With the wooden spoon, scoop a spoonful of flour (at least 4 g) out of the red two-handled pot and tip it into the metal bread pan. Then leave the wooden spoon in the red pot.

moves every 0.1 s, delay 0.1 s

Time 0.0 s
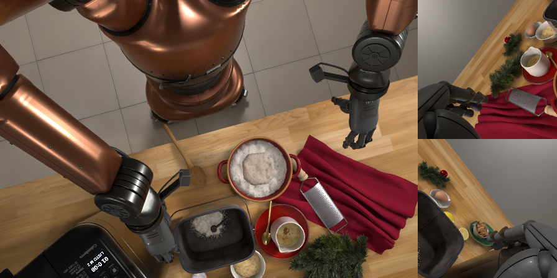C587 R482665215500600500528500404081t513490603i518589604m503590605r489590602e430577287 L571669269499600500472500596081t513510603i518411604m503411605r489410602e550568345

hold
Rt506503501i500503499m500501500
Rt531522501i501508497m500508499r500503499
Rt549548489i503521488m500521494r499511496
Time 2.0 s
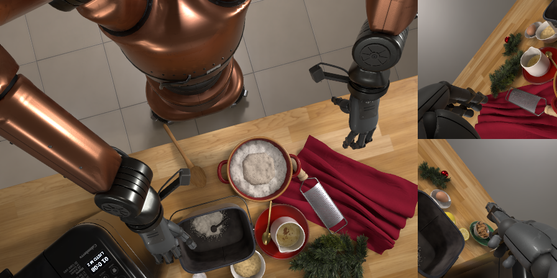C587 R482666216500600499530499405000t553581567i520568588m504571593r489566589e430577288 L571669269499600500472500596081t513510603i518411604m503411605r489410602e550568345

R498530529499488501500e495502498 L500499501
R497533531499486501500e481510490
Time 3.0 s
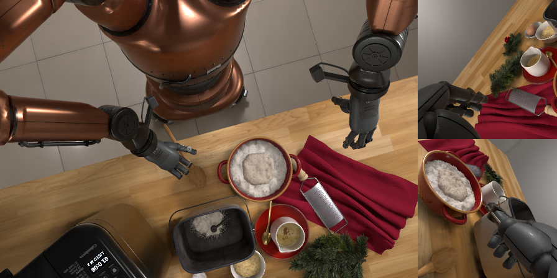C587 R478707253500600493583496444000t554581567i520568588m504571593r489566589e409602271 L571669269499600500472500596081t513510603i518411604m503411605r489410602e550568345

R495543532497471501500
R495540528497471501500
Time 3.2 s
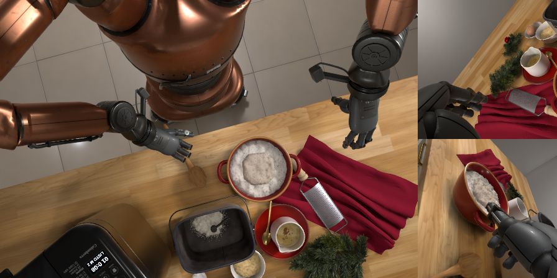C587 R477717261501600490593496463000t554581567i520568588m504571593r489566589e405612267 L571669269499600500472500596081t513510603i518411604m503411605r489410602e550568345

R495537524498472501500
R495535520498472501500
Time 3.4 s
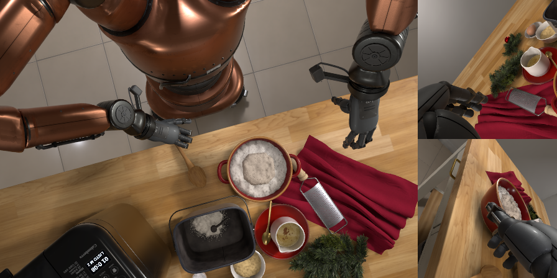C587 R475726267502599488599496484000t554581567i520568588m504571593r489566589e403621265 L571669269499600500472500596081t513510603i518411604m503411605r489410602e550568345

R494531515497472502500
R494528512497472502500
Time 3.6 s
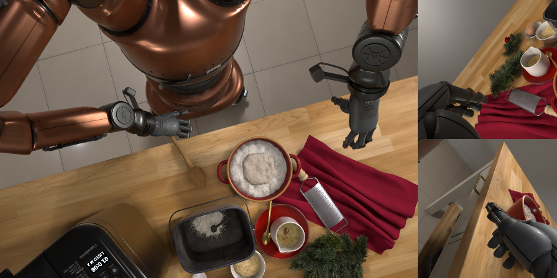C587 R474734271504599487600496506000t554581567i520568588m504571593r489566589e403628263 L571669269499600500472500596081t513510603i518411604m503411605r489410602e550568345

R495525508498472501500
R495522504498473501500
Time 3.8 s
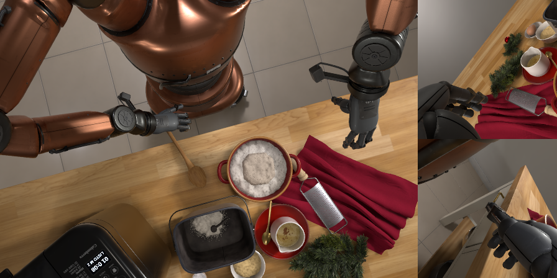C587 R473740274506599486596498527000t554581567i520568588m504571593r489566589e404633262 L571669269499600500472500596081t513510603i518411604m503411605r489410602e550568345

R495517500498476501500
R496512498498481501500
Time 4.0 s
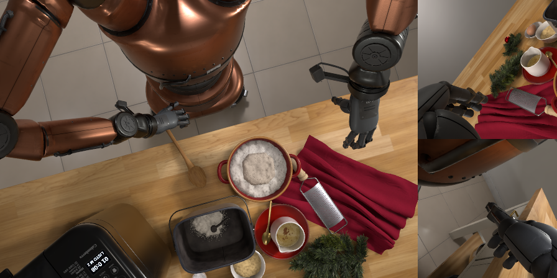C587 R472746275508599486589500546000t554581567i520568588m504571593r489566589e404638262 L571669269499600500472500596081t513510603i518411604m503411605r489410602e550568345

R498506498499489501500
hold
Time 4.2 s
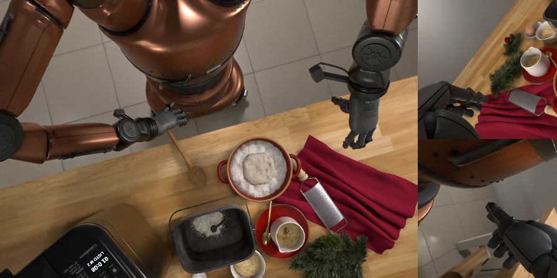C587 R471748275509598485581501559000t554581567i520568588m504571593r489566589e404641261 L571669269499600500472500596081t513510603i518411604m503411605r489410602e550568345

R500500500500499500500
hold
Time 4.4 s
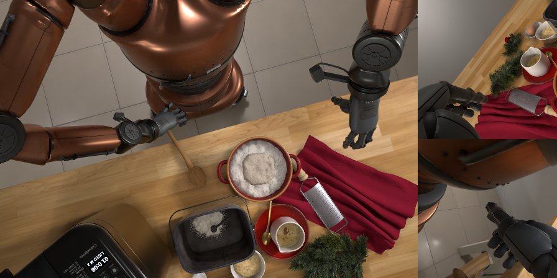C587 R471749274509599486578502562000t554581567i520568588m504571593r489566589e404641261 L571669269499600500472500596081t513510603i518411604m503411605r489410602e550568345

hold
R498503499
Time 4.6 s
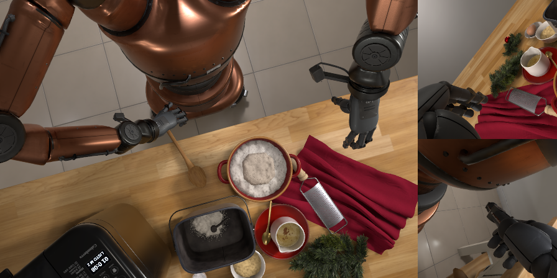C587 R471749274510598486578501563000t554581567i520568588m504571593r489566589e404641261 L571669269499600500472500596081t513510603i518411604m503411605r489410602e550568345

R496508497
R493513494e494513503
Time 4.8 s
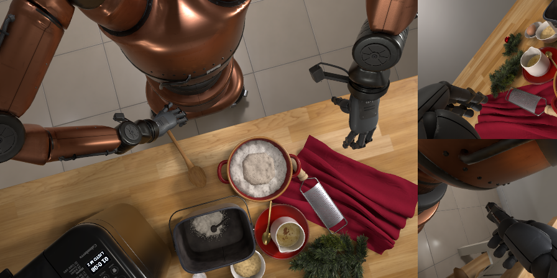C587 R471750274510598486578502563000t554581567i520568588m504571593r489566589e404642261 L571669269499600500472500596081t513510603i518411604m503411605r489410602e550568345

R491517492500499499500e492518505
R490520490
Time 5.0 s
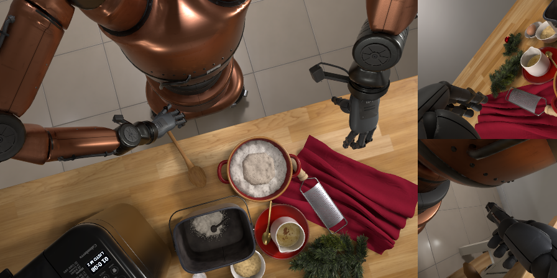C587 R469752273510599486578501562000t554581567i520568588m504571593r489566589e402645262 L571669269499600500472500596081t513510603i518411604m503411605r489410602e550568345

R492520490
R494516492
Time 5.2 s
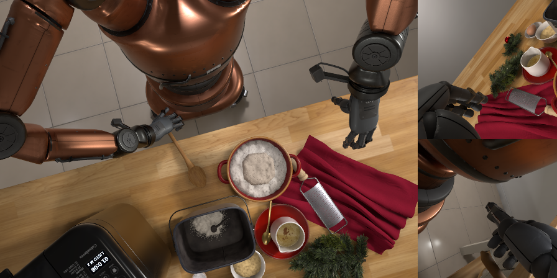C587 R467757271510598486578501563000t554581567i520568588m504571593r489566589e400649264 L571669269499600500472500596081t513510603i518411604m503411605r489410602e550568345

R496512495
R498507497
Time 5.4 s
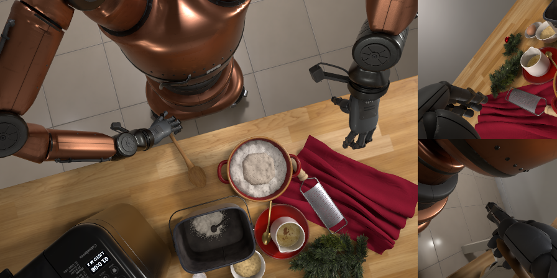C587 R466761269511598486578501563000t554581567i520568588m504571593r489566589e399653265 L571669269499600500472500596081t513510603i518411604m503411605r489410602e550568345

hold
hold
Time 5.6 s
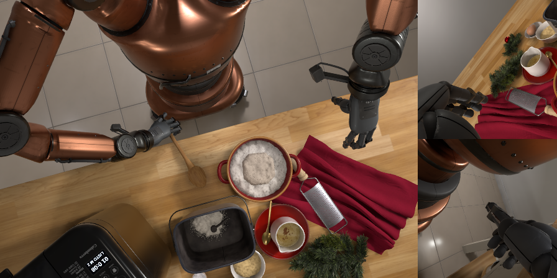C587 R465762268510598486578501563000t554581567i520568588m504571593r489566589e399655265 L571669269499600500472500596081t513510603i518411604m503411605r489410602e550568345

Ri499497499m500496499r500497499
Ri499489494m500488493r501489494
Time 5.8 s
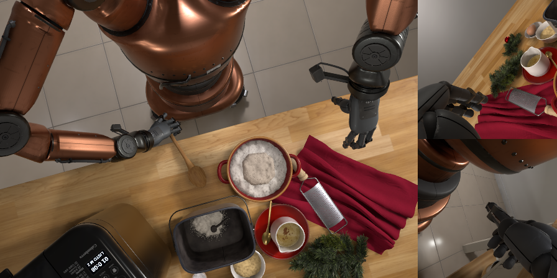C587 R465762268510598486578501563000t554581567i520568588m504571593r489566589e399655265 L571669269499600500472500596081t513510603i518411604m503411605r489410602e550568345

Ri499489494m500488493r501489493
Ri500490493m500489493r501490493
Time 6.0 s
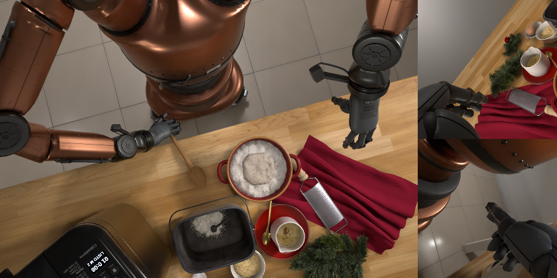C587 R465762268510598486578501563000t554581567i519561585m504563589r489559585e399655265 L571669269499600500472500596081t513510603i518411604m503411605r489410602e550568345

Ri500491492m500490492r500491492
Ri500492492m500492491r500492491
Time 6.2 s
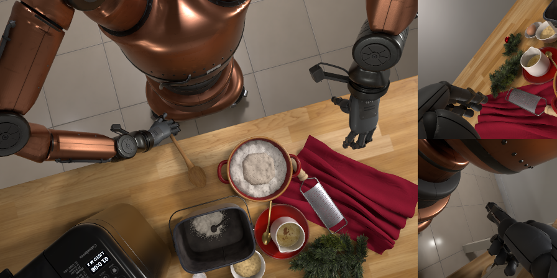C587 R465762268510598486578501563000t554581567i519555581m504557585r490553581e399655265 L571669269499600500472500596081t513510603i518411604m503411605r489410602e550568345

Ri500494492m500493491r500493491
Ri500495491m500494491r500495491
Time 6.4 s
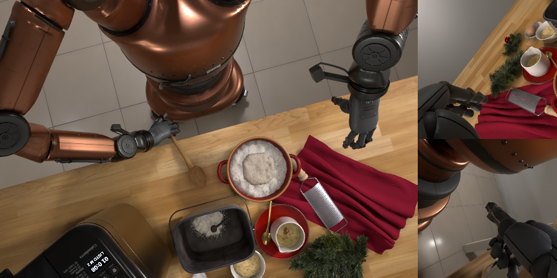C587 R465762268510598486578501563000t554581567i519550575m504551579r490547574e399655265 L571669269499600500472500596081t513510603i518411604m503411605r489410602e550568345

Ri500495491m501494490r500495491
Ri500495491m500494490r500495490
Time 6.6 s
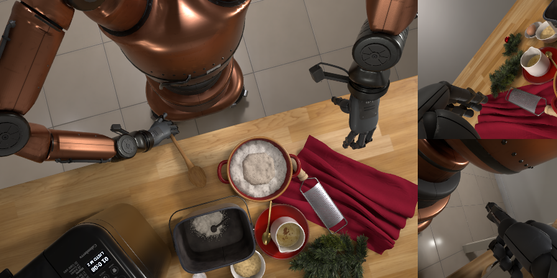C587 R465762268510598486578501563000t554581567i519547569m504547573r490544569e399655265 L571669269499600500472500596081t513510603i518411604m503411605r489410602e550568345

Ri500495491m500495490r500495490
Ri500497494r500497494
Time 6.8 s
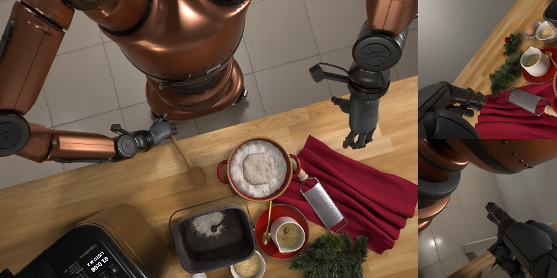C587 R465762268510598486578501563000t554581567i519544563m504544566r490541562e399655265 L571669269499600500472500596081t513510603i518411604m503411605r489410602e550568345

Ri500501500m500501500r500501500
Rt499501500i500500499m500500499r500500499
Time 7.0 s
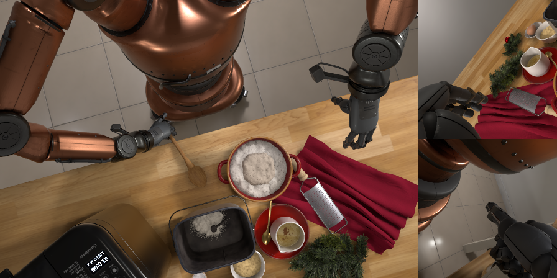C587 R465762268510598486578501563000t554581567i519542559m504542562r490539558e399655265 L571669269499600500472500596081t513510603i518411604m503411605r489410602e550568345

Rt497501500
Rt496502500i500500498m500500498r500500498
Ri500500498m500500497r500500498
R500496500t496502499i500500498
